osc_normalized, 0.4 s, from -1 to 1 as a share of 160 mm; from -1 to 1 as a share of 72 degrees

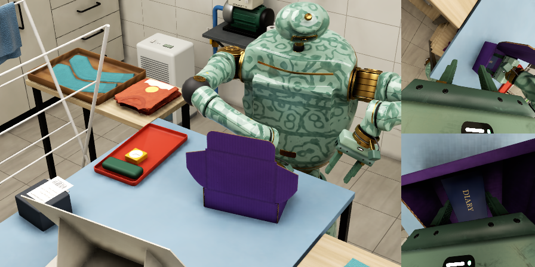R 526 22 21, -1 -1 -100, 100 4 -1, 75. L 505 240 152, 21 -41 -89, 21 -87 45, 49. Base. Camera 1926 470 1186, -77 -35 -54, -40 92 -2

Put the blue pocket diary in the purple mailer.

[-0.001, 0.002, -0.007, 0.000, 0.000, 0.000, -0.29, 0.000, 0.000, 0.000, 0.000, 0.000, 0.000, 0.10, 0.000, 0.000, 0.000]
